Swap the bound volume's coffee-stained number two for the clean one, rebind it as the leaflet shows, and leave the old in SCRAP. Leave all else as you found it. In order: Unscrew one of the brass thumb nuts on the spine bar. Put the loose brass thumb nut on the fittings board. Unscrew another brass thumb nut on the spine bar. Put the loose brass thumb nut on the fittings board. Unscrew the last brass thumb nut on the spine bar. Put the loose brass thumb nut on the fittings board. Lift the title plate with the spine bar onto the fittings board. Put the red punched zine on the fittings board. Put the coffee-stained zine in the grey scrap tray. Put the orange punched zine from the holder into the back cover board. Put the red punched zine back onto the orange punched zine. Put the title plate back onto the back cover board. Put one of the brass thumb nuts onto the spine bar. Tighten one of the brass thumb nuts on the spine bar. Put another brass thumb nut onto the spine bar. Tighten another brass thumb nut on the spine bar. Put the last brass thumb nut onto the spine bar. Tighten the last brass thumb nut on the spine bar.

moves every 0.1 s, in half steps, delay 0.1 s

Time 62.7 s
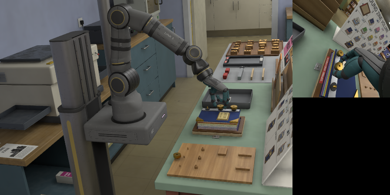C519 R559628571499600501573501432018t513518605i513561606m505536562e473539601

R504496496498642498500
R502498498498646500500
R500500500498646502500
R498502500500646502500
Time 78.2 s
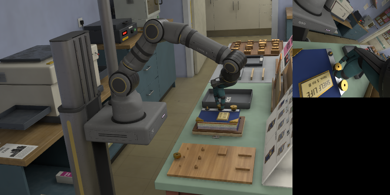C519 R559627570500600499485501599017t513518605i512559606m505537553e506554585

R500498498502646498500t499500500m500499506
R500498498500646498500m500500505
R498498498500646498500m500500502
R498498500502644500500m500500502
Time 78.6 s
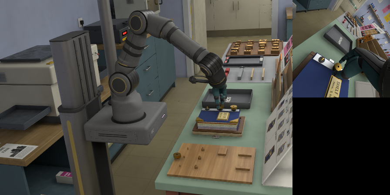C519 R559627570500600499559501581018t513518605i512561606m505536560e494545589

R498500498502640500500m500500502
R498500498500634500500
R498500498500618500500m500501501
R500498498498596498500
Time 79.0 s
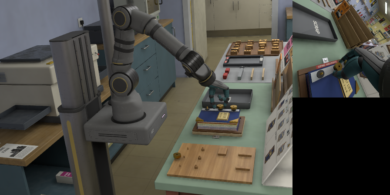C519 R559627570499600500598501518018t512518605i513561606m505536562e478540596

R502496498498580498500
R504496500498570498500
R504498500500566498500
R504498500500566498500
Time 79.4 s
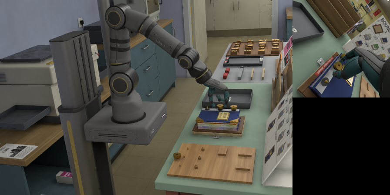C519 R558627570499600500597501474018t512518605i512561606m505537562e472539599

R504498500500566498500
R504498498498568498500
R504498496498570498500
R502498496498588498500
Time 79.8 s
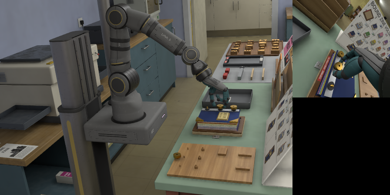C519 R559627571499600501582501442018t513518605i513561606m505537562e472539601

R502498496498610498500
R502496496498630498500
R502496496498642498500
R502498498498646500500
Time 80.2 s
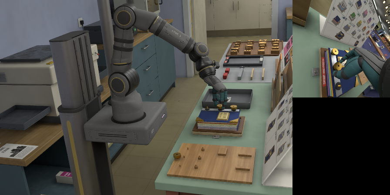C519 R559627570500600501537501407018t512518605i513561606m505537562e478539600

R500500500498646500500
R500502500500646502500
R498502500500646502500
R500502500500646502500
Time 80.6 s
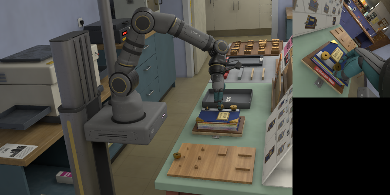C519 R559627570501600500460501408018t512518605i513561606m505537562e494544595

R500500500500644502500
R500500500500632502500
R500500500500614502500
R500500500500578502500
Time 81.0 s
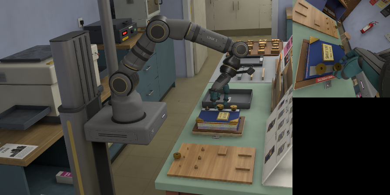C519 R559627570501600500408500461018t512518605i513561606m505537562e507553591

R500500498500544500500
Re503506486
R498498498502506500500
hold
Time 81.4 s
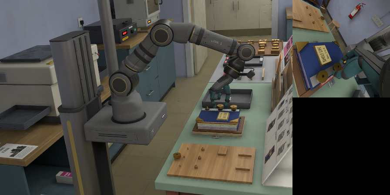C519 R559627570500600499401500487018t512518605i513561606m505537562e511557589

hold
R500500500500500500500
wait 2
R500500500500498500500t500503500i500496500
Rt500506500i500493500
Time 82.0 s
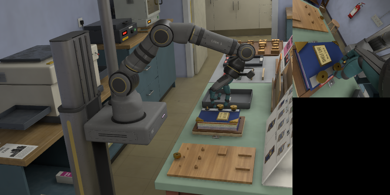C519 R559627570500600500401500487018t513518605i513561606m505537562e511557588

R500500498500494500500i500493500
R500500498500492500500t500505500i500493500
R500500498500486500500t501503499i501495499
R500500498500478500500t501507498i502491497m500500499
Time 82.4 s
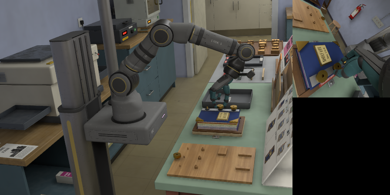C519 R559627570500600500401500484012t512522605i512556606m505537562e511557588

R500500500500458500500t501512497i502487496m500500497
R500498498500434500500t501513496i502486495
R500498500500404500500t500508498i501491497m500500497
R500498498500380500500t499505498i501493498m500500497
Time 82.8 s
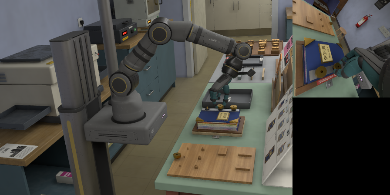C519 R559627570500600500408500461010t513523604i513554605m505537559e509555589

R500498500500364500500t499505499
R500498500500356500500t499506499m500500497
R500498500500352500500t499506499
R500498500500352500500t499507498i501492498m500500498
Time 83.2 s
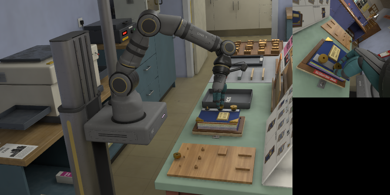C519 R559627570500600500456500410010t513523604i513555605m506537556e499547594

R500498500500352500500t500508498i502490498m500500498
R500498500500354500500t500509498i502489497
R498498502500360500500t500511497i502488496m500501498
R498498502500368498500t500512497i502486496
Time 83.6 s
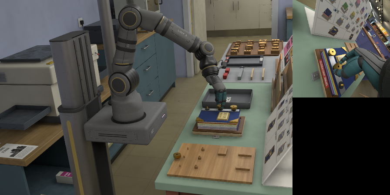C519 R559627570499600501534501406010t513523604i513554606m506537554e483540598

R498498502500384498500i502486495
R500498500500404498500
R500498498500422498500
R500498498500432498500t499509497i503484495
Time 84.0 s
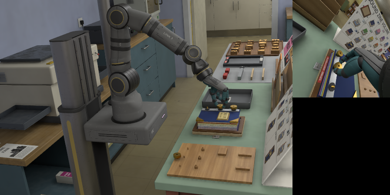C519 R559627570499600500582501443009t514526604i512556605m506538553e472539601

R500498498500436498500
R500498498500434498500
R500498498502432500500
R502498498502430500500
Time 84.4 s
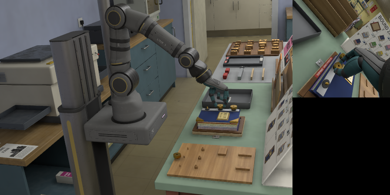C519 R559627570499600499597501475009t514526604i513556606m506538553e471539600

R502498500502426498500
R502498500502408498500
R502496500504384498500
R502496500504366498500
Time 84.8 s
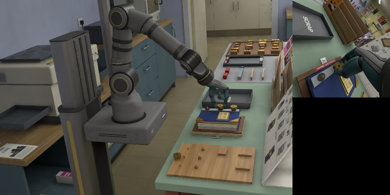C519 R559627570499600498598501518009t513526604i513556606m506538553e475539597

R502496500504356498500
R502496500504352500500
R500498500502352500500
R500498498502352500500
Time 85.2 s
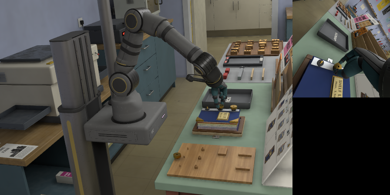C519 R559627570500600499559501581010t512524604i513555605m506538553e490543592

R498498498502352500500
R498498498502354502500
R498498498500356502500
R500498500500370502500e558546502
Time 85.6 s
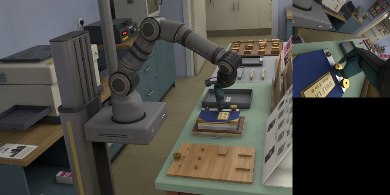C519 R559627570500600500483501598010t512524604i513554605m506538553e504552585

R500498500500388500500
R500496500502424500500t500508498i501490497
Rt500507499i501492498
Rt500505499i501494499
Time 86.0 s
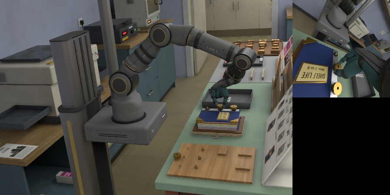C519 R559627570500600500432500573010t513523604i513554605m506538553e511558586

Rt500506499i501493499m500500501
Rt500507498i501491498
Rt499505499i500493498
Rt499504499i500495498
R500500498498514500500t500502500i501498500
R500498498498530500500t500499500i501501500
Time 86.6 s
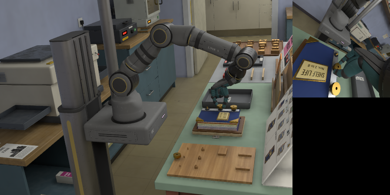C519 R559627570500600501429500570011t513522605i513554605m506538554e512558586

R500498498500556500500i500501500
R500498500500580500500t500498500i500502500
R500500500500604500500t500498500i500502500
R498500498500624500500t500496500i500505500
